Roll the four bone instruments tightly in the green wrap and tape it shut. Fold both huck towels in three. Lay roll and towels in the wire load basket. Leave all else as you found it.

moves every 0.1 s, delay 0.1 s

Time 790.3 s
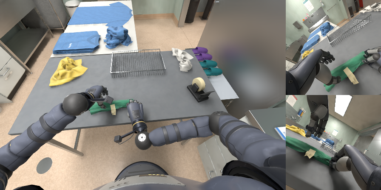C554 R481640337472569567489429569000t514540626i521550625m504551625r487547622l473549609e576608299 L453626339508599512508511401060t515491625i521416626m504416626r487415622l472413610e390604261 E494554

L513504509493498501500
L509503506496498501500
L505502503
hold
hold
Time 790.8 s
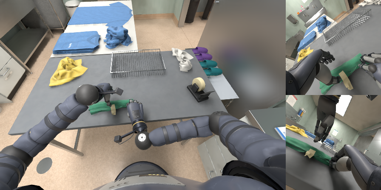C554 R481640337472569567489429569000t514540626i521550625m504551625r487547622l473549609e576608299 L458627341506600505510504401060t515491625i521416626m504416626r487415622l472413610e396606267 E494554

L496501499499499500500t500503500i500497500m500497500r500497500l500497499
L493503498
L490506498499500499500
L488508497498500499500
L487508497
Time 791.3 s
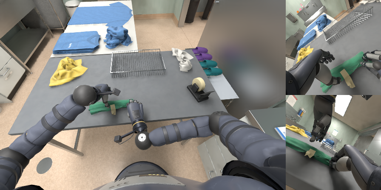C554 R481640337472569567489429569000t514540626i521550625m504551625r487547622l473549609e576608299 L454630340507600502511502401065t515493625i521413626m504413626r487412622l472410609e394606264 E494554

L487508497498500500500
L491511497
L494513498
L497514499
L498515499
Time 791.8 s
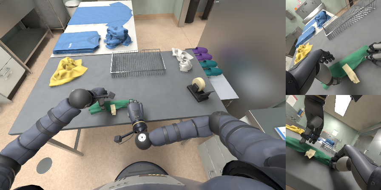C554 R481640337472569567489429569000t514540626i521550625m504551625r487547622l473549609e576608299 L449636339507600500511500401065t515493625i521413626m504413626r487412622l472410609e391605260 E494554

L500514499
L500513500500499500500
L500510500
L500507500
hold
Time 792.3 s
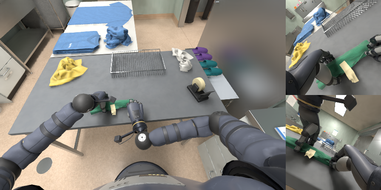C554 R481640337472569567489429569000t514540626i521550625m504551625r487547622l473549609e576608299 L449642339507600500511500401065t515493625i521413626m504413626r487412622l472410609e391607258 E494554

hold
hold
L501500500500501500500t500492500i500507500m500509500r500508500l501510501
L501500501t500489500i500510500m500512500r500512500l501514501
Lt500489500i500511500m500512500r500512500l500512500
L500500501t500490499i500512499m500508499r500511500l500509499
